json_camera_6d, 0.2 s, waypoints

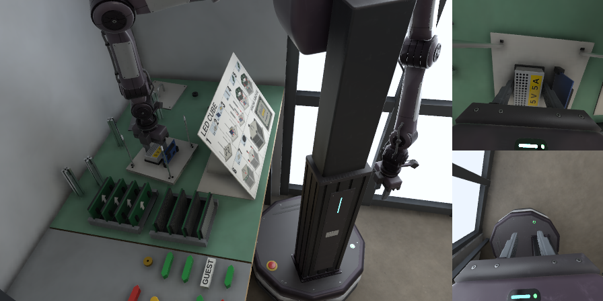R 600 160 1355, 8 69 72, 21 69 -69, 40. L -245 5 1235, 8 69 72, 92 23 -33, 60. Base. Camera 1724, -8 -69 -72
{"right": {"position": [0.600, 0.160, 1.355], "rotation": [0.975, -0.207, 0.085, 0.207, 0.692, -0.692], "gripper": 0.040}, "left": {"position": [-0.245, 0.005, 1.235], "rotation": [0.392, -0.685, 0.614, 0.916, 0.232, -0.326], "gripper": 0.060}, "base": [0.000, 0.000, 0.000]}

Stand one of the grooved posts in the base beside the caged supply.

{"right": {"position": [0.600, 0.160, 1.354], "rotation": [0.975, -0.207, 0.085, 0.207, 0.691, -0.692], "gripper": 0.040}, "left": {"position": [-0.245, -0.002, 1.228], "rotation": [0.392, -0.685, 0.614, 0.916, 0.232, -0.326], "gripper": 0.065}, "base": [0.000, 0.000, 0.000]}
